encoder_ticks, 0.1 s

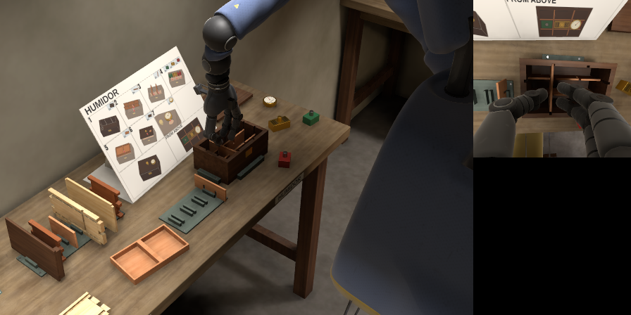R joints 118 17 -126 108 -62 15 -100, 723 -57 113, 3 -9 -100, 11 -99 10, 16, tips 0 -20 176, 15 18 178, -15 19 178. Torso joints 693. Base. Camera -328 948 1175, 55 -56 -62, -71 -70 0
3390,2240,611,3280,1347,2221,907,16,0,-20,176,15,18,178,-15,19,178,693,0,0,2048

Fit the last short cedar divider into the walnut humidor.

3406,2261,646,3365,1379,2120,981,16,0,-20,176,15,19,178,-15,18,178,692,0,0,2048
